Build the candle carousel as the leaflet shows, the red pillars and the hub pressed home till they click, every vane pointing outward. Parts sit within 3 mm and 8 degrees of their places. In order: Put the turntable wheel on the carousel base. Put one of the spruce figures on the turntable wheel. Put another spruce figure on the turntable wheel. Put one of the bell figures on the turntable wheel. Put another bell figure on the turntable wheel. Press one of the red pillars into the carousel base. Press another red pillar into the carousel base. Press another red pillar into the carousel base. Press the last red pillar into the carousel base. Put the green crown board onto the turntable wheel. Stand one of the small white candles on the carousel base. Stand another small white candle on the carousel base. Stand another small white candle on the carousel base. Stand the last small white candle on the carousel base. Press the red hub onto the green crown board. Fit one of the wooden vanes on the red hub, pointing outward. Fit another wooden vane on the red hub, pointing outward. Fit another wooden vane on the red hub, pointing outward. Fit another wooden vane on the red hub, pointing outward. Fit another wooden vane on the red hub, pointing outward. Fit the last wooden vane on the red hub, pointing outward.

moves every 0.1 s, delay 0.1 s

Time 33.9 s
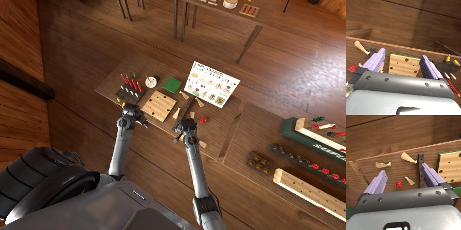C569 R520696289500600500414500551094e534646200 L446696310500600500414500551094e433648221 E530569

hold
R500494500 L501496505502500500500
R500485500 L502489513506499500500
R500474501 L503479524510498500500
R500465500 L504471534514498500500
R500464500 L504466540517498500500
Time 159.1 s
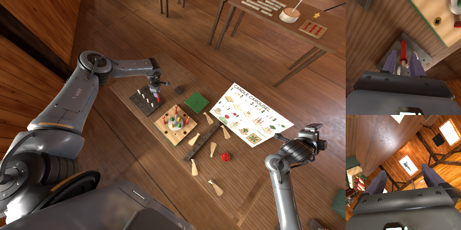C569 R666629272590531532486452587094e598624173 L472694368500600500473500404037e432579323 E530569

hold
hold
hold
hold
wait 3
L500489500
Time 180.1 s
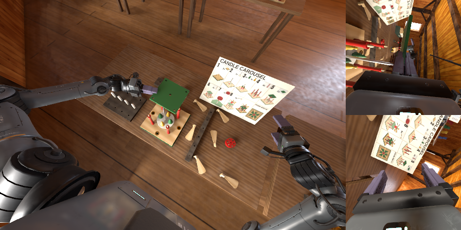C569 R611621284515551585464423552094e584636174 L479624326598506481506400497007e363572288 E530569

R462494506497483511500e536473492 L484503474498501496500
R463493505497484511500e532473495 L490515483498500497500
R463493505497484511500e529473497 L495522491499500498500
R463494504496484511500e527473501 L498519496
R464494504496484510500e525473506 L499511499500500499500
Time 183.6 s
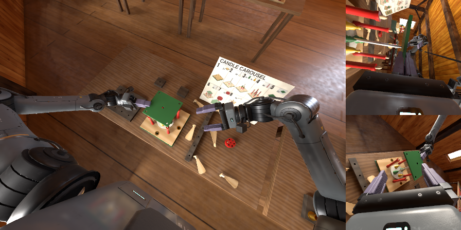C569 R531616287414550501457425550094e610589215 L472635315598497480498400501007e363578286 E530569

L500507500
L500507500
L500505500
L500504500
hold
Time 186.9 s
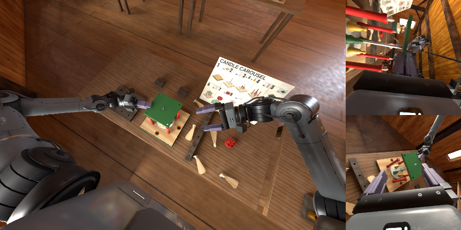C569 R531616287414550501457425550094e610589215 L472640315598498479498400501007e363582286 E530569

L500515500
L500513500
L500510500
L500507500
L500506500
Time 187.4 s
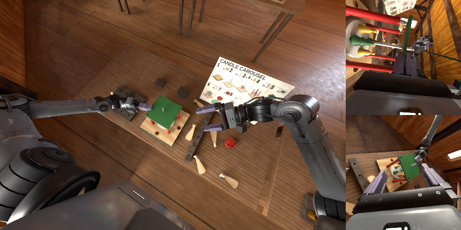C569 R531616287414550501457425550094e610589215 L472647315598499479499400500007e364587286 E530569

L500506500
L500506500
L500506499
L500505499
L500504500
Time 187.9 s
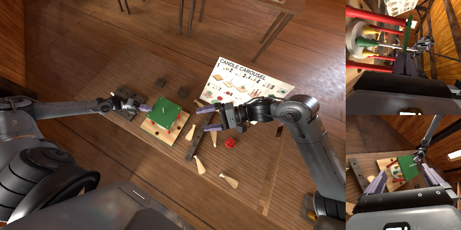C569 R531616287414550501457425550094e610589215 L472650315598499480499400500007e365589286 E530569

L500502500
hold
hold
L500500499501500500522
hold
hold
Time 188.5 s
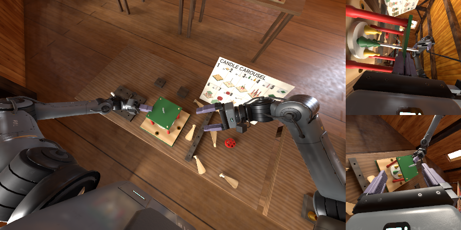C569 R531616287414550501457425550094e610589215 L472650315598499480499400499007e365590285 E530569

L500500500500501500500
hold
hold
hold
hold
R510501498502501498500 L490500502
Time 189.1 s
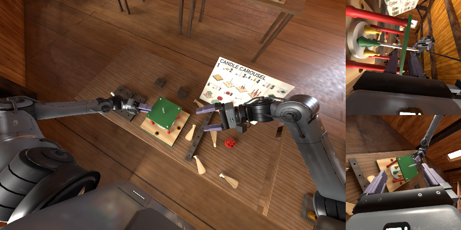C569 R531616287414550501457425550094e610589215 L472650315598499479499400500029e365590286 E530569

R522501495505501496500e512488483 L479500504501500501500
R534501491508502493500e518481473 L472501506504500503500
R544502489510503491500e518482466 L469503507508499504500
R550502488510504490500e516485462 L469505508513499506500
R551502488511504489500e514485462 L470507509515500508500
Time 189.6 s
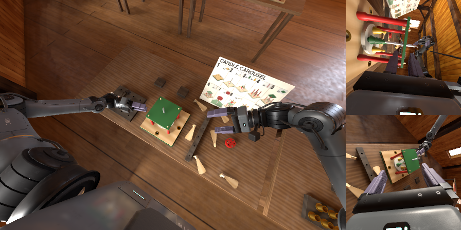C569 R548617283420559512450424542094e619581199 L459651318598506480504401490029e362580286 E530569

R551502488511504489500 L471508510516500509500
R552502488511504489500 L471508510516500509500
R552502487511503489500 L471508510516500509500
R552501488510504488500 L471508510516500509500
R552501488510504488500 L471508510515500508500
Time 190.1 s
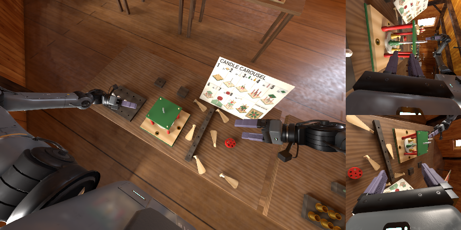C569 R580618275438571533435430530094e623575178 L441655324594530486522412458029e361566286 E530569

R552501488510504488500 L471508511515499508500
R552502487510504488500 L471508511516499509500
R552501487510504488500 L471508511516500509500
R552500488509504487500 L470508511516500509500
R553500488509504487500 L470508512516499509500
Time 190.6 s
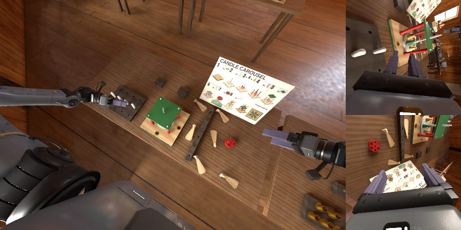C569 R606618269456575549423440523094e621570160 L426659330589546497534431436029e362557287 E530569

R553500488510504487500 L471507512515499509500
R553501487509504487500 L471507511515500509500
R552500487509504487500 L470507511516500509500
R550499488508504488500 L470507512516499509500
R542499489507504490500 L470507511515499509500
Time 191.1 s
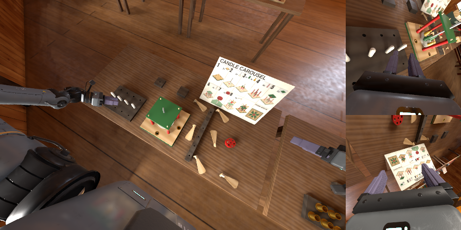C569 R635618262479573565412457520094e618567148 L410663337580559515544460420029e362553287 E530569

R532500492505503492500 L471507512515500509500
R520500495503501495500 L472508512516500509500
R510500498 L474511510515499508500
R504501499 L482513507512499507500
R501500499500501500500 L490515504509499505500
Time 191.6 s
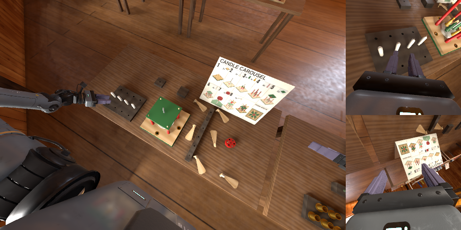C569 R648618258488571570409465520094e617566145 L394669343569564534549494413029e362555286 E530569

R500500500 L496512503505500503500
L499509501502500501500
hold
hold
hold
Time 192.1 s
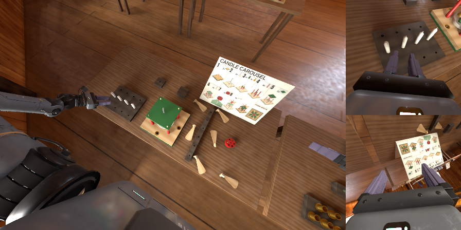C569 R648618258488571570409465521094e617566145 L393673344567564538549500413029e361559286 E530569

hold
L500500500
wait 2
L508501504
L516502509
L521505512
L522509513
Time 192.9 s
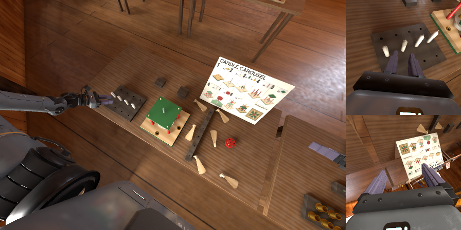C569 R648618258488571570409465521094e617566145 L400675348567564538549500413029e361560286 E530569

L519512511
L515513509
L510510506
L505505503500500501500
R500500500 L502502501
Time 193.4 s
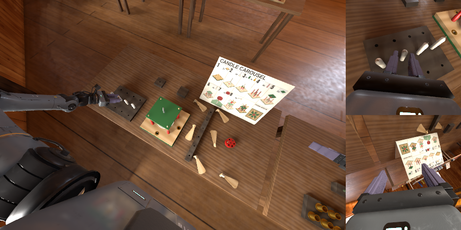C569 R648618258488571570409465521094e617566145 L406680351567564538549500413029e361567286 E530569

hold
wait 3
L500500500500500500479
hold
hold
hold
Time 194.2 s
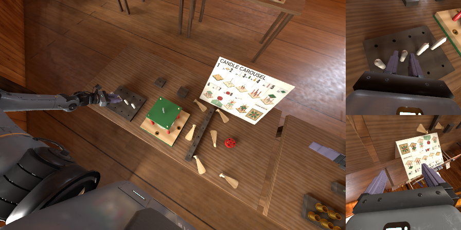C569 R648618258488571570409465521094e617566145 L406680351566565538549500413013e361567286 E530569

hold
hold
L500500500500500500495
L500500500500500500504
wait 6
L500490500
L500479500
L501466500500502500500
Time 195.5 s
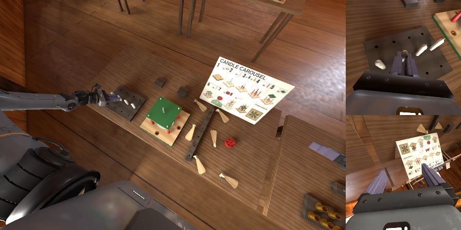C569 R648618258488571570409465521094e617566145 L406675351566565538549500413013e361563286 E530569

L504458498500503500500
L512456494500504500500
L521460488500505499500
L531472482500506499500
L539486478500505499500
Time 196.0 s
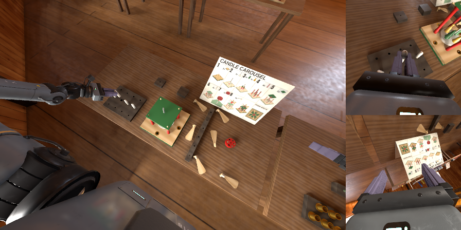C569 R648618258488571570409465521094e617566145 L415654346569565533542500409013e365541286 E530569

L544500476500505499500
L544509476500505500500
L544513476500505500500
L543514476500506500500
L543515476499506500500
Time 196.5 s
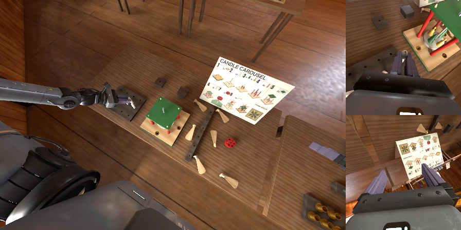C569 R648618258488571570409465521094e617566145 L439659333572564526533500406013e365546288 E530569

L543515478499505500500
L543518483500504500500
L541521488500504500500
L533520495500504500500
L524516500500503500500
